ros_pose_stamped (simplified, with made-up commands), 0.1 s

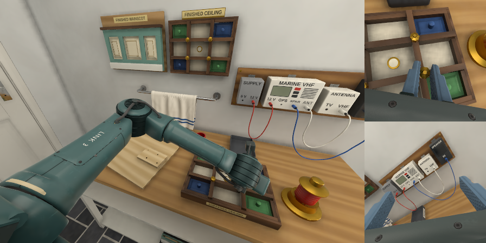R 345 -438 407, 100 4 -7, 1 -91 -40, 110. L 473 -76 92, 58 -22 -79, -36 -93 0, 18. Base. Head 21 30. Camera 114 31 500, 81 31 -50, 35 -94 0
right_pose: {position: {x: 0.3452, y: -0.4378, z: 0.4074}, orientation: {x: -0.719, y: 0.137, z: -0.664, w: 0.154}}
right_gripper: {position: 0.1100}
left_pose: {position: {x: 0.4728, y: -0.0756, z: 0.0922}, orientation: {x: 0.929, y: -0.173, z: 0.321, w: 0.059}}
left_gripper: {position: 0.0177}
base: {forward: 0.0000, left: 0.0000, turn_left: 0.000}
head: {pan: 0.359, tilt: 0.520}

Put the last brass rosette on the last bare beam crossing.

right_pose: {position: {x: 0.3450, y: -0.4372, z: 0.4078}, orientation: {x: -0.719, y: 0.136, z: -0.664, w: 0.155}}
left_pose: {position: {x: 0.4728, y: -0.0755, z: 0.0802}, orientation: {x: 0.928, y: -0.175, z: 0.322, w: 0.061}}
left_gripper: {position: 0.0000}
base: {forward: 0.0001, left: 0.0000, turn_left: 0.000}
